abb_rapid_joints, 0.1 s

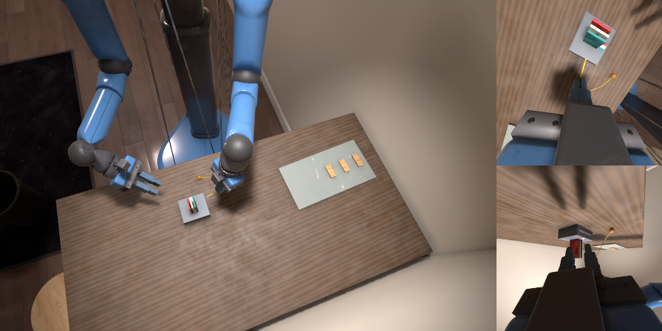R joints 7 -4 102 51 -84 93, 468 -91 90, 28 74 -61, -96 23 -16, 22. L joints -7 4 110 13 -103 -45, 480 120 108, 16 -23 -96, -82 -57 0, 1. Torso joints 773. Base. Camera 745 151 951, -37 7 -92, 4 100 6
T_ROB_R: MoveAbsJ [7.2,-4.5,101.8,51.0,-84.1,92.6], vmax, fine, tool0;
T_ROB_R: g_MoveTo 21.6;
T_ROB_L: MoveAbsJ [-6.7,3.9,110.1,12.7,-102.9,-44.6], vmax, fine, tool0;
T_ROB_L: g_MoveTo 1.1;
Set_torso [772.6];
Set_base [0.0,0.0,0.0];

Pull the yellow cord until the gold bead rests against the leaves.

T_ROB_R: MoveAbsJ [5.2,-3.3,96.8,54.9,-79.8,99.7], vmax, fine, tool0;
T_ROB_L: MoveAbsJ [-7.1,4.6,107.4,12.7,-100.4,-44.7], vmax, fine, tool0;
T_ROB_L: g_MoveTo 0.0;
Set_base [0.1,0.0,0.0];
